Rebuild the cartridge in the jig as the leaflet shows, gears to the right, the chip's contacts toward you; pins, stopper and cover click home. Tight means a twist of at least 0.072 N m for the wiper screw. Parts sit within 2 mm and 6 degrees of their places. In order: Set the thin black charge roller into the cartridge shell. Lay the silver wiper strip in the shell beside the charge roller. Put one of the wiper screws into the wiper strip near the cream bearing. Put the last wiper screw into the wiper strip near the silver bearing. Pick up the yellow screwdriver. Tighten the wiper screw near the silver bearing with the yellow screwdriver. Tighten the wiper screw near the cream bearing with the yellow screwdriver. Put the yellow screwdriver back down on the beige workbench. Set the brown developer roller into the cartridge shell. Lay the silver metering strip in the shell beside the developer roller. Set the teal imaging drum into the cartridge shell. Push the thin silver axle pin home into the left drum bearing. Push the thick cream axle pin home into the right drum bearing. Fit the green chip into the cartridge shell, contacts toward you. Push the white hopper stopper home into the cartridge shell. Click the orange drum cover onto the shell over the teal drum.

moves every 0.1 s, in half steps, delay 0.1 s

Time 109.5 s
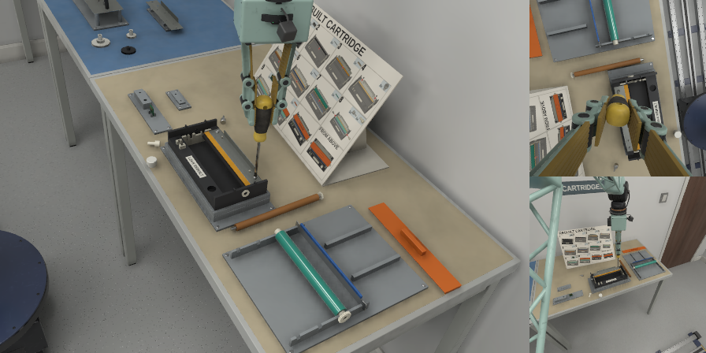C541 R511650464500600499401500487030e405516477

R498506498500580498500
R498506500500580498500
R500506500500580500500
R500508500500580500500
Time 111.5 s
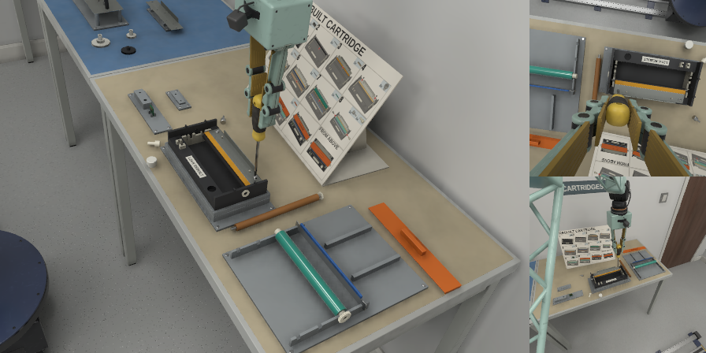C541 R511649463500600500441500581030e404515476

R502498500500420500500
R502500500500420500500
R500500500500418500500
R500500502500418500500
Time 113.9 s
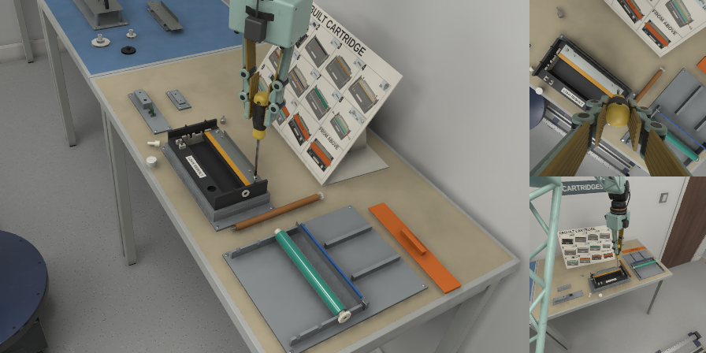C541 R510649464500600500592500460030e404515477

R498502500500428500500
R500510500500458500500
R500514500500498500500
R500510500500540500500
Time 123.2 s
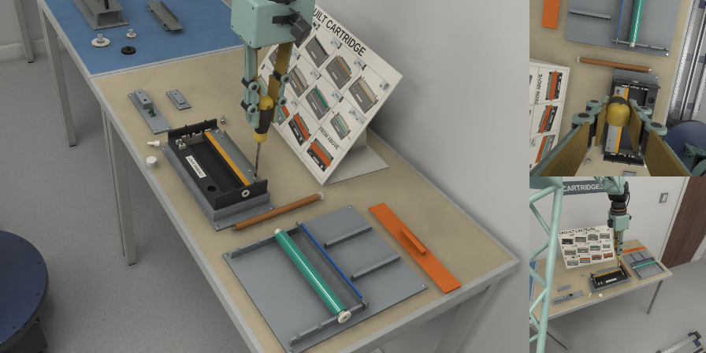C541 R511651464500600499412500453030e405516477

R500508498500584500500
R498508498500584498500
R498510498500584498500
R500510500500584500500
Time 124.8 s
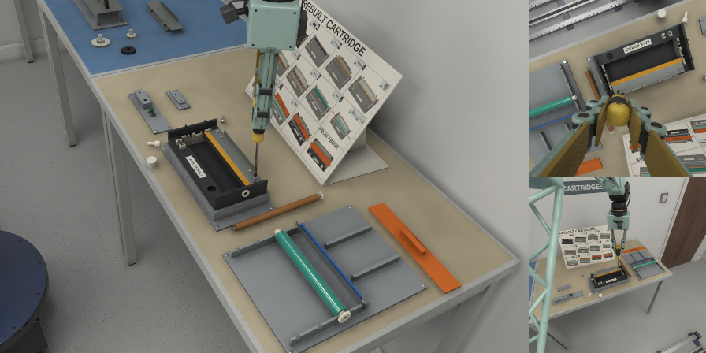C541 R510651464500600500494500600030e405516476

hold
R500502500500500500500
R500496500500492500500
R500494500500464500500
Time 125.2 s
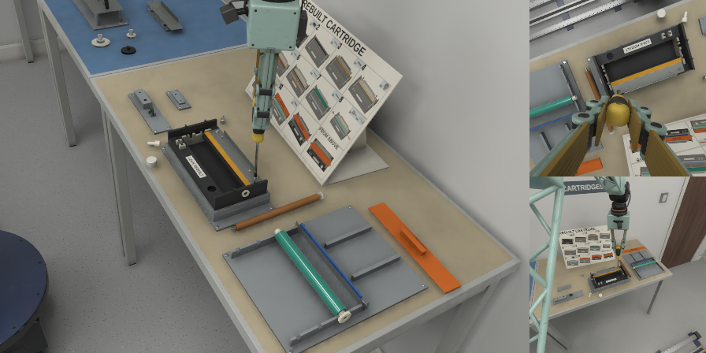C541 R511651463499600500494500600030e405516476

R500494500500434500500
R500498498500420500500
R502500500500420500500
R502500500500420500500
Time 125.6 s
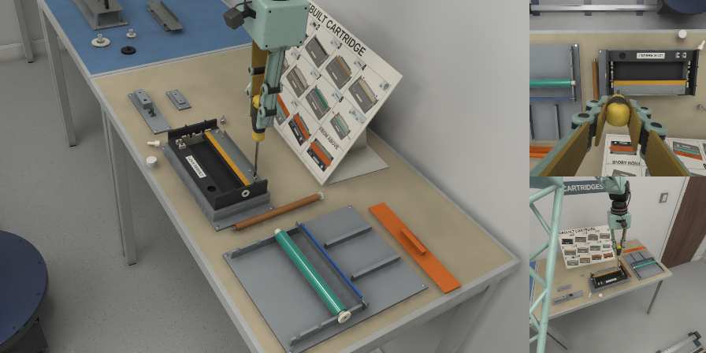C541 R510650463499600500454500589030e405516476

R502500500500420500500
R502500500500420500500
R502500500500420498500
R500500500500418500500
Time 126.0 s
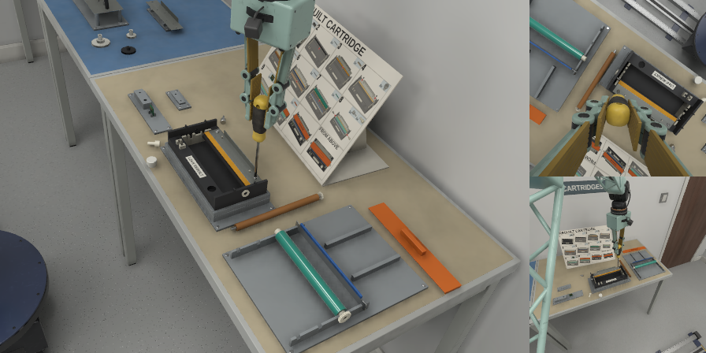C541 R511650463500600500412500547030e405516477

R500498500500418500500
R502500502500418500500
R500500502500420500500
R500500502500420500500
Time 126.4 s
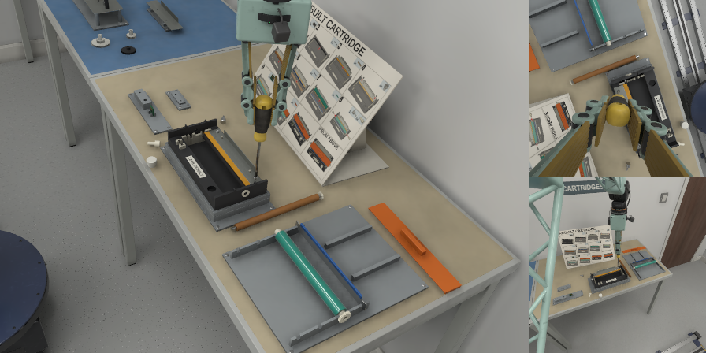C541 R511650464500600500401500487030e405516477

R500498500500418500500
R500498500500418500500
R500500502500420500500
R500500502500418500500
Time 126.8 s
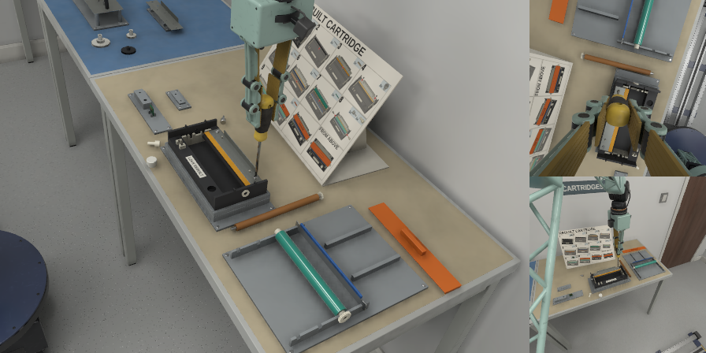C541 R511650464500600500426500433030e404516477

R500500502500418500500
R500500502500420500500
R500500502500420500500
R498500500500418500500
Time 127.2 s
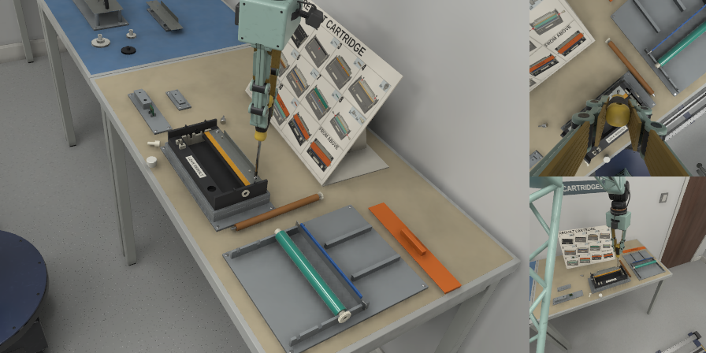C541 R511650464500600500478500402030e404515477

R498500500500418500500
R498500500500420500500
R500498500500420500500
R500498500500418500500
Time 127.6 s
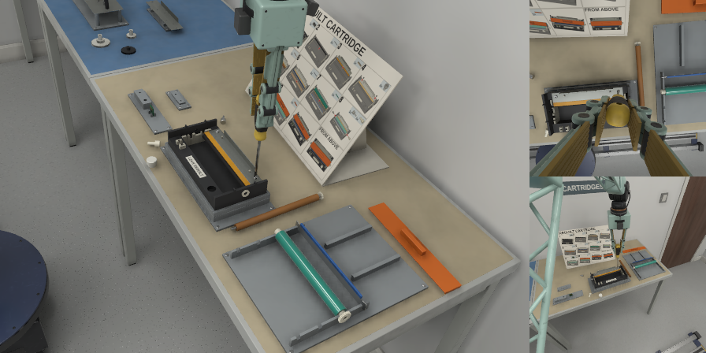C541 R511650464500600501538500407030e404515477

R498500500500418500500
R498500500498418500500
R498500500500420500500
R498500500500420500500
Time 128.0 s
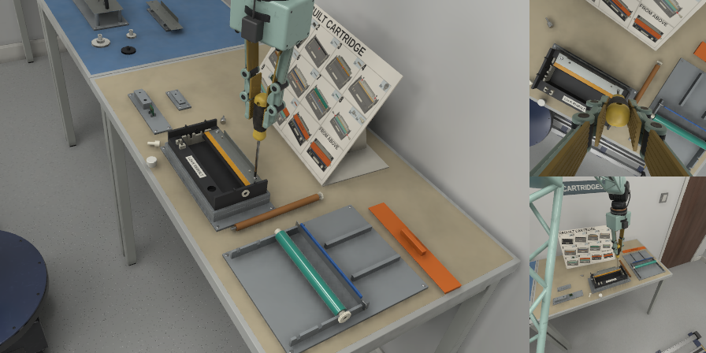C541 R511650464500600500585500447030e404515477

R500500500500418500500
R500500500500428500500
R500508500500460500500
R500514500500498500500
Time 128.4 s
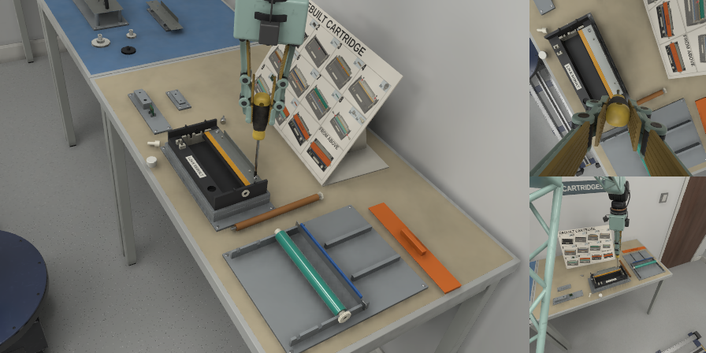C541 R510650464500600500600500502030e404515477

R500510500500540500500
R500510500500570500500
R500510500500582500500
R500510500500584500500
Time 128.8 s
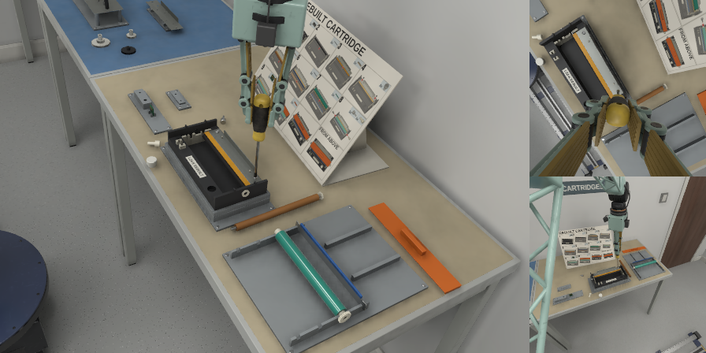C541 R510651464500600500598500480030e405516477

R502510500500584500500
R502510500500584500500
R502510500500584500500
R500510500500584500500
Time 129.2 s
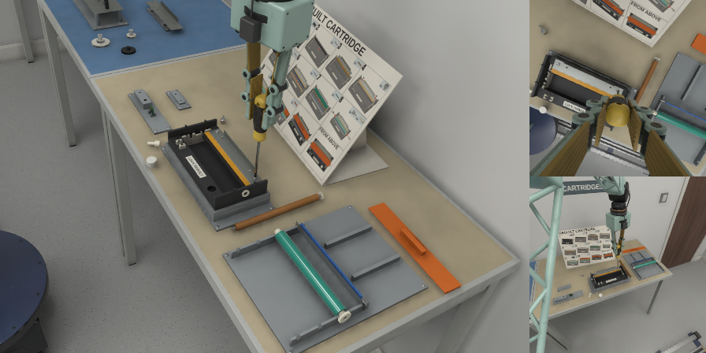C541 R511651464500600500569500427030e405516477

R500510500500584500500
R500510500500582500500
R502510500500584500500
R502510498500584500500
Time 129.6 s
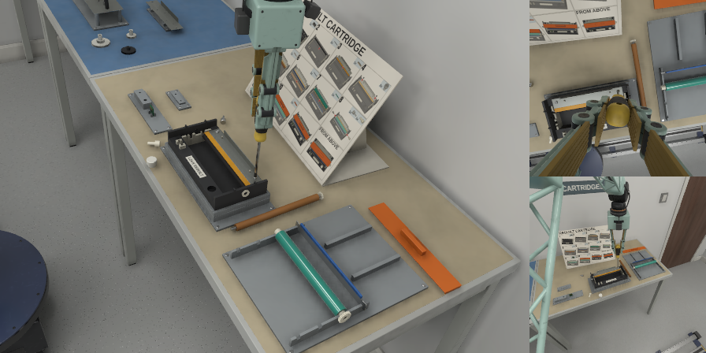C541 R511651464500600500515500401030e405516477

R500510498500584500500
R500510498500584498500
R500510498500584498500
R500510498500584500500
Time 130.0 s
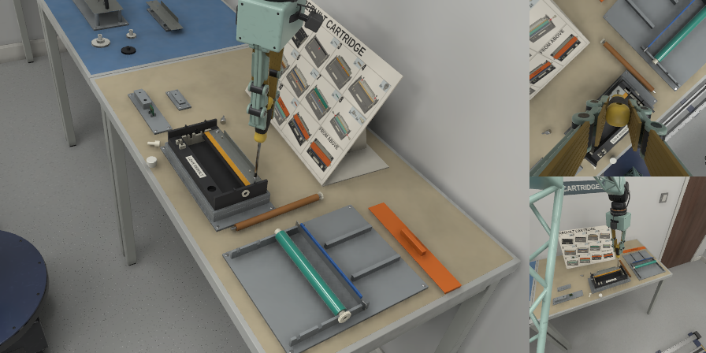C541 R511651464500600500455500411030e405516477

R500510498500584500500
R500510500500584498500
R500510500500584500500
R500510498500584500500
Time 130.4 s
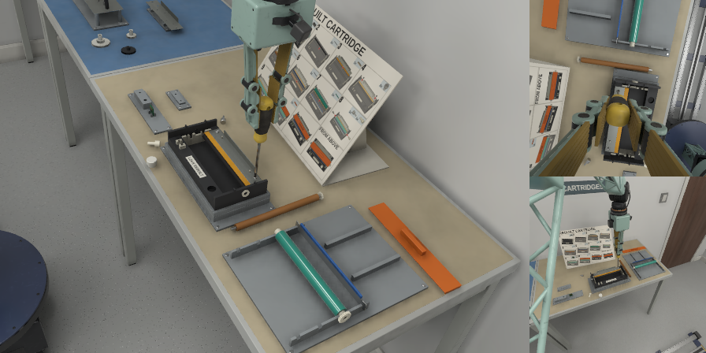C541 R511651464500600500412500453030e405516477

R500510498500584500500
R498510498500584498500
R498510500500584498500
R500510500500584500500
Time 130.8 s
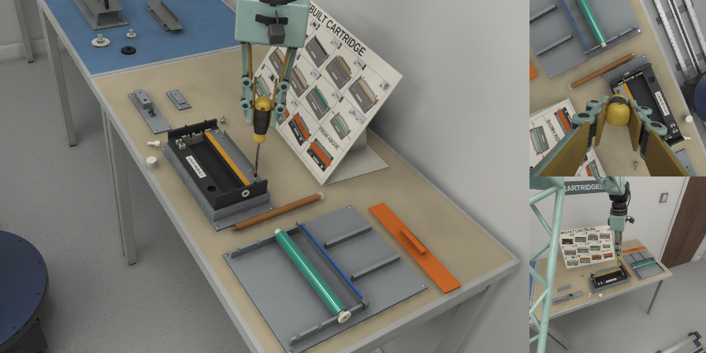C541 R511651463500600500401500513030e405516476

R500510500500584500500
R500510500500584500500
R498510500500584498500
R498510500500584500500
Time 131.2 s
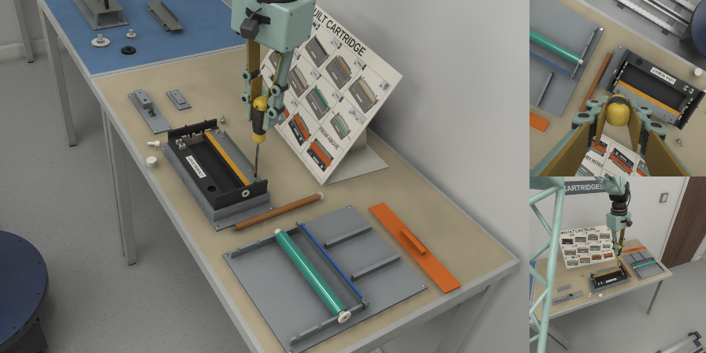C541 R511651463500600500427500568030e405516476

R500510500500584500500
R498510500500584500500
R500510500500568500500
R500510500498536500500
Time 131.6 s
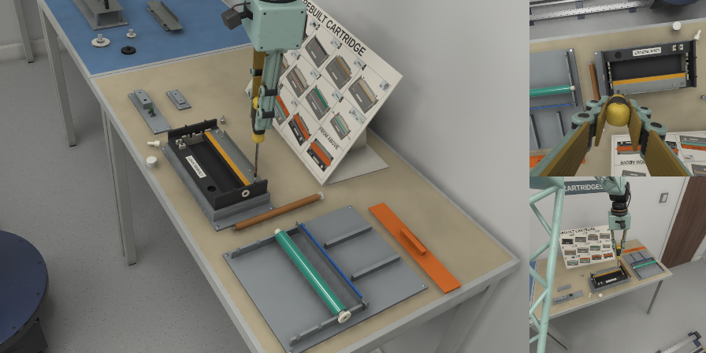C541 R511651463500600500479500598030e405516476

hold
R500510500
hold
R500506500
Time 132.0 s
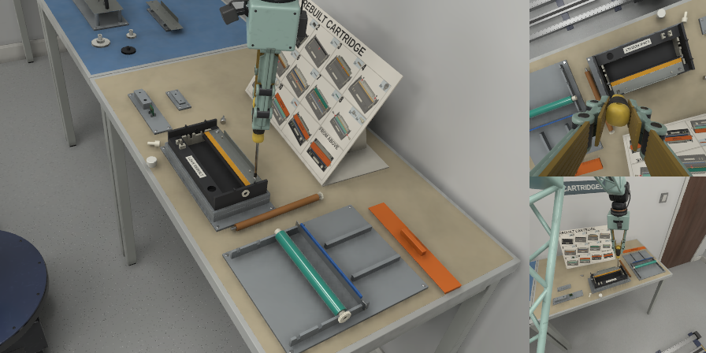C541 R510651464500600500494500600030e405516476

R500500500500498500500
R500496500500482500500
R500494500500452500500
R500496500500428500500
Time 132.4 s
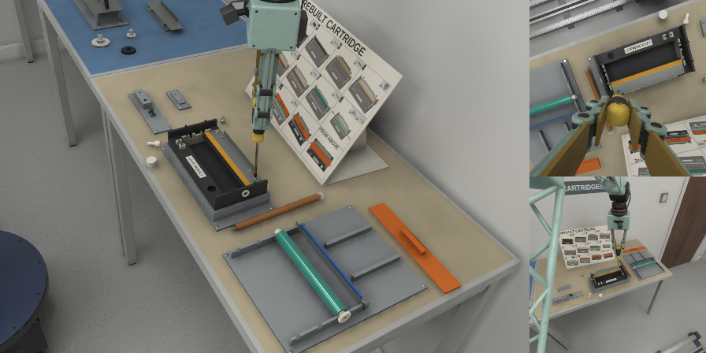C541 R510651463499600500489500599030e405516476

R502500498500420500500
R502500498500420500500
R502500500500420500500
R500498500500418498500
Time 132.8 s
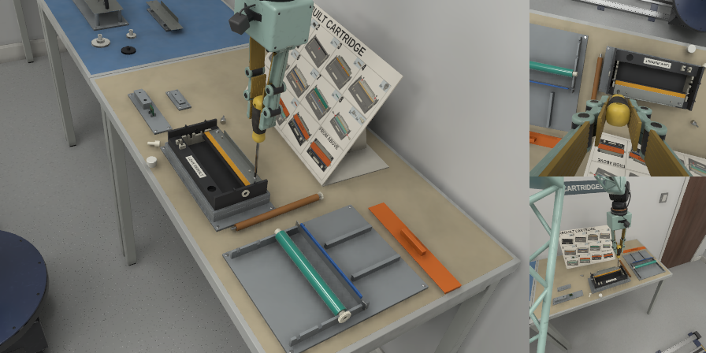C541 R511650463499600500437500578030e405516476

R502500500500418498500
R500498500500418500500
R502500502500420502500
R500500502500420500500
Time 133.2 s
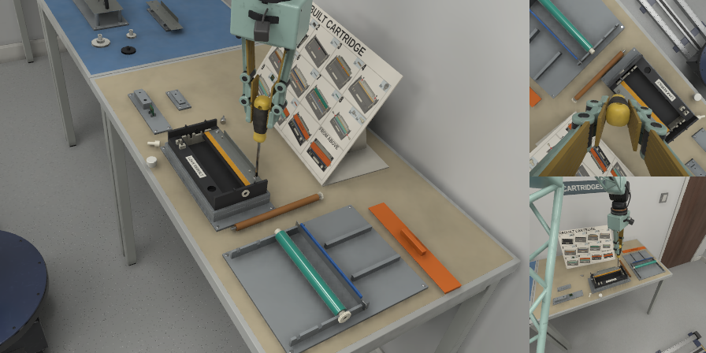C541 R511650463500600500404500527030e404516476

R502500500500420500500
R500498500500418500500
R500500502500418500500
R500500502500418500500
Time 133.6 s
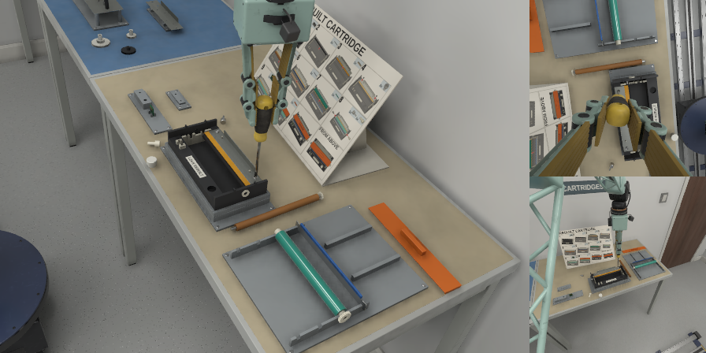C541 R511650464500600500406500467030e405516477

R502500502500418500500
R500500502500420500500
R500500502500420500500
R500498500500418500500
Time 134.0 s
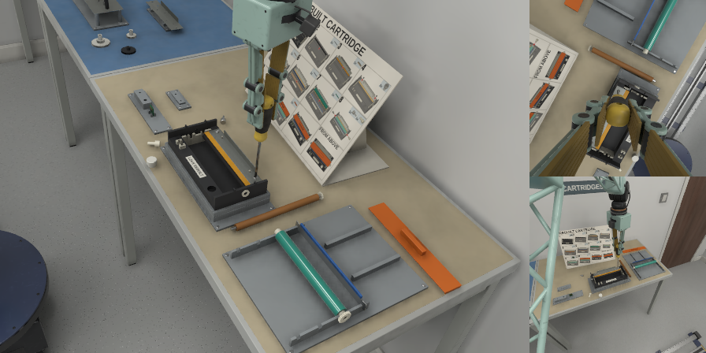C541 R511650464500600500442500419030e405516477

R500500500500418500500
R498500500500420500500
R498500502500420500500
R498498502500418500500
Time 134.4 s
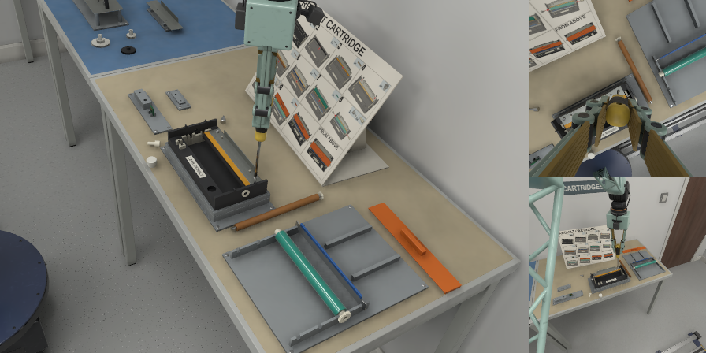C541 R511650464500600500499500400030e405516477

R500500502500418500500
R500500500500420500500
R498500500500420500500
R498498500500418500500
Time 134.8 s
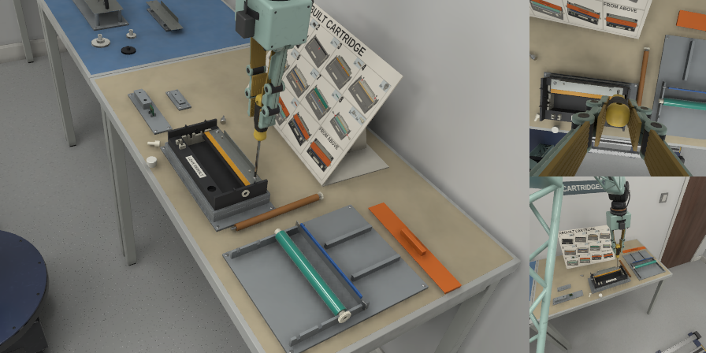C541 R511650464500600500557500418030e405516477

R498500500500418500500
R498500500500420500500
R498500500500420500500
R500498500500418500500
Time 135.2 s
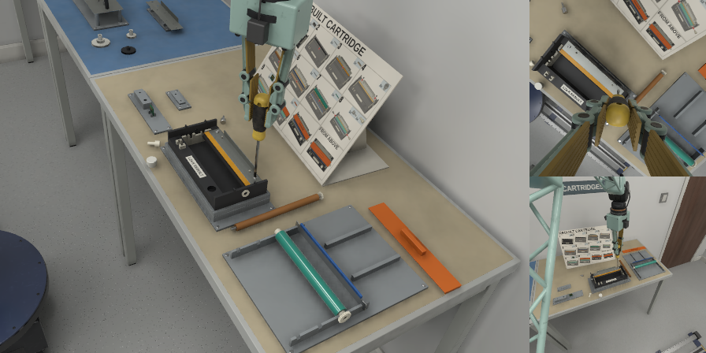C541 R510650464500600500594500466030e404516477

R500504498500440500500
R500512500500474500500
R500514500500516500500
R500510502500554500500
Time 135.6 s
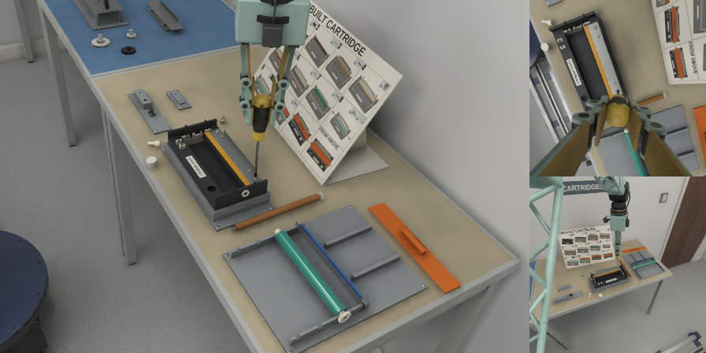C541 R510651464500600500600500507030e405516477

R500510500500576500500
R500510500500582500500
R502510500500584500500
R502510500500584500500
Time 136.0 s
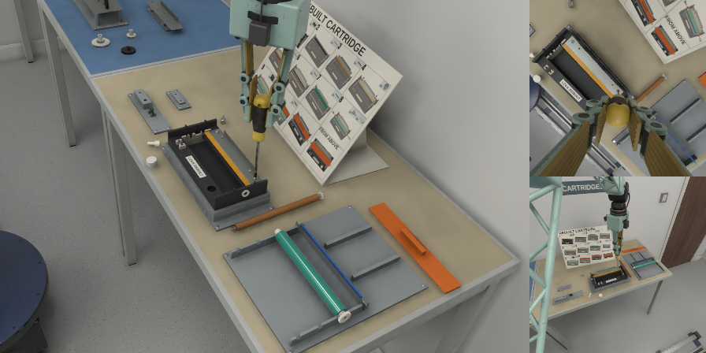C541 R510651464500600500592500460030e404516477

R502510500500584500500
R500510500500584500500
R500510500500584500500
R500510500500584500500
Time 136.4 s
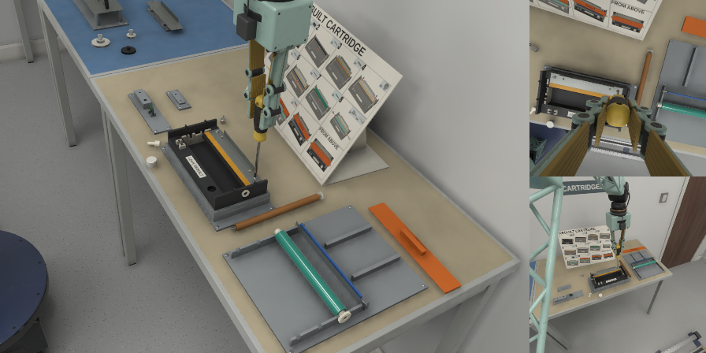C541 R511651464500600500552500415030e405516477

R500510498500584500500
R500510498502584500500
R500510498502584500500
R500510500500584500500
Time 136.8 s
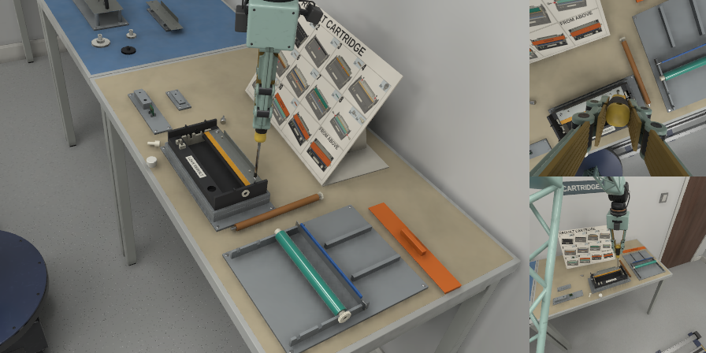C541 R511651464500600500493500400030e405516477

R500510500500584500500
R500510500500584500500
R500510498500584500500
R500510498500584500500
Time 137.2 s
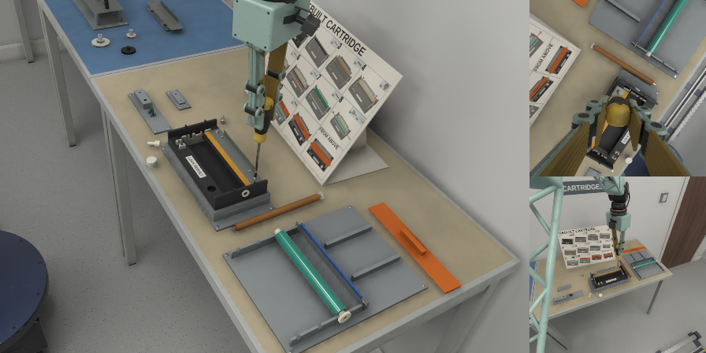C541 R511651464500600500437500423030e405516477

R500510498500584498500
R500510498500584498500
R500510500500584500500
R500510500500584500500
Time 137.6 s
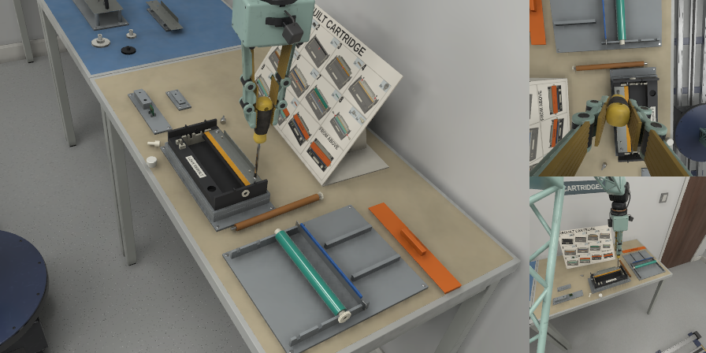C541 R511651464500600500404500473030e405516476

R498510500500584498500
R498510498500584498500
R500510498500584500500
R500510500500584500500
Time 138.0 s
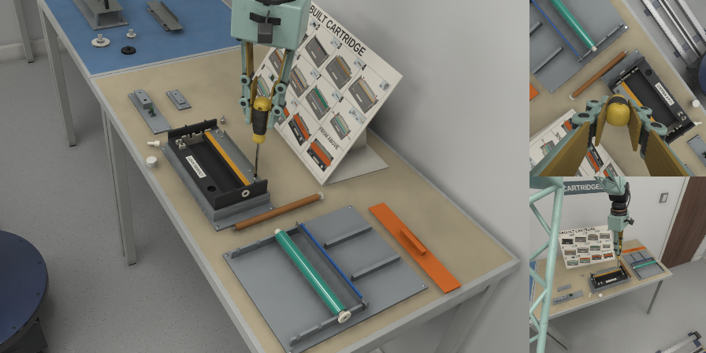C541 R511651463500600500406500534030e405516476

R498510500498584500500
R498510500498584500500
R500510500500582500500
R498510500500582500500
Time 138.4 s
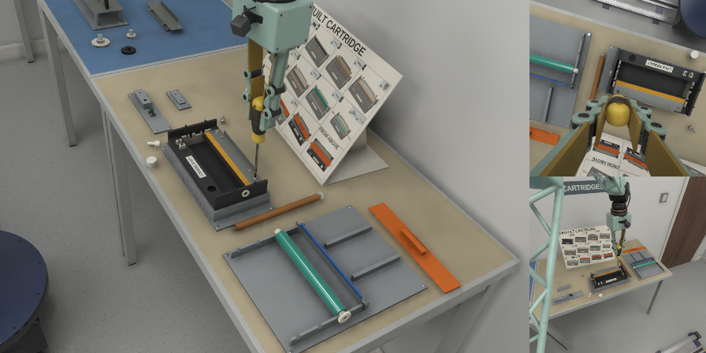C541 R511651463500600500443500582030e405516476

R498512502498582500500
R500510502498556500500
R500510500500524500500
hold
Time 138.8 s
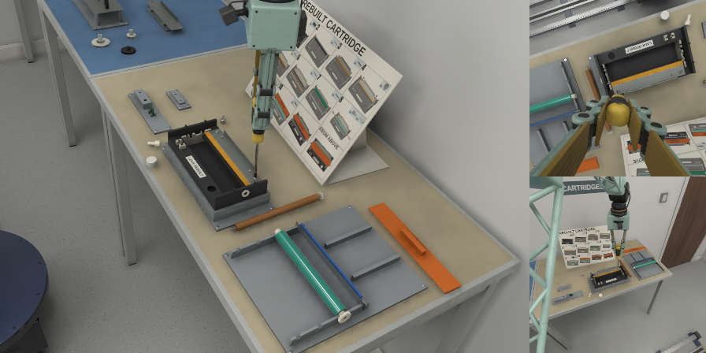C541 R510651464500600500492500600030e405516477

hold
R500504500498500500500
R500498500498492500500
R500496500500464500500
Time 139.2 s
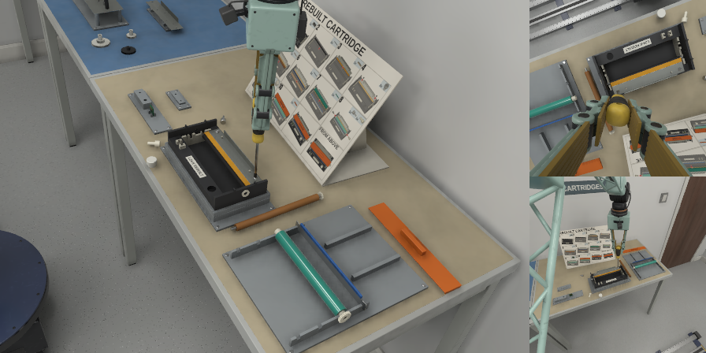C541 R510651463500600500494500600030e405516476

R500496500500436500500
R502498500500422500500
R502500500500420500500
R502500498500420500500
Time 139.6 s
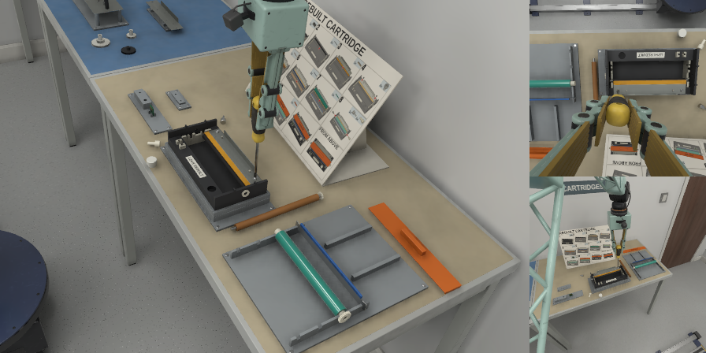C541 R511650463500600500455500589030e405516476

R500500500500420500500
R500498500500420500500
R502498500500420500500
R502500500500420500500
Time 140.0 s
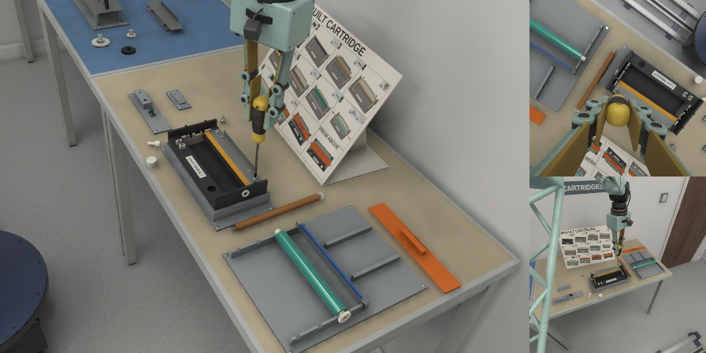C541 R511650463500600500412500548030e405516476

R502502500500420500500
R500500502500420500500
R500498502500420500500
R502498502500420500500
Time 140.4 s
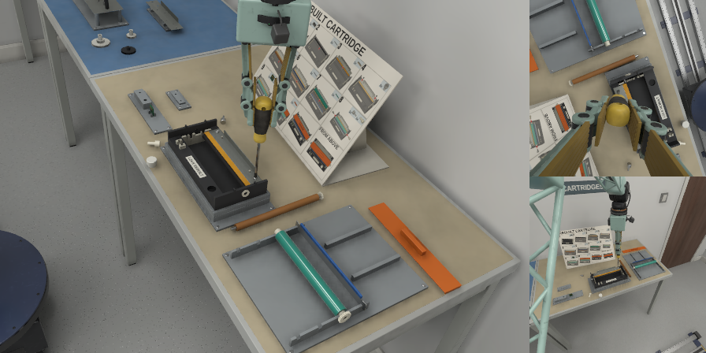C541 R511651464500600500401500489030e405516477

R502500500500420500500
R500500500500420500500
R500500500500420500500
R500498502500420500500
